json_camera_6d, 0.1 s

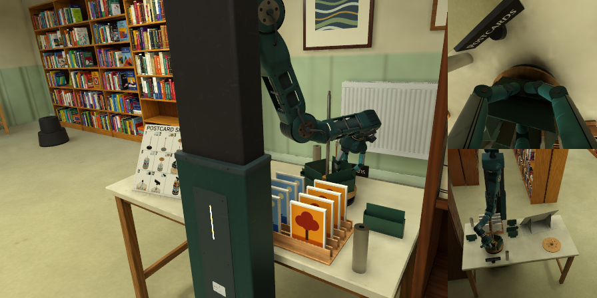R 465 78 1256, -8 87 48, -12 47 -88, 17, tips 0 -14 149, 11 6 150, -20 12 153. Base. Camera 1333, -8 -94 -32
{"arm": {"position": [0.465, 0.078, 1.256], "rotation": [0.990, 0.130, -0.061, -0.116, 0.470, -0.875], "gripper": 0.017, "thumb": [0.000, -0.014, 0.149], "index": [0.011, 0.006, 0.150], "middle": [-0.020, 0.012, 0.153]}, "base": [0.000, 0.000, 0.000]}

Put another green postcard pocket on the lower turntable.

{"arm": {"position": [0.466, 0.084, 1.258], "rotation": [0.990, 0.130, -0.061, -0.116, 0.470, -0.875], "gripper": 0.002, "thumb": [0.000, -0.007, 0.146], "index": [-0.002, -0.001, 0.142], "middle": [0.000, -0.001, 0.142]}, "base": [0.000, 0.000, 0.001]}
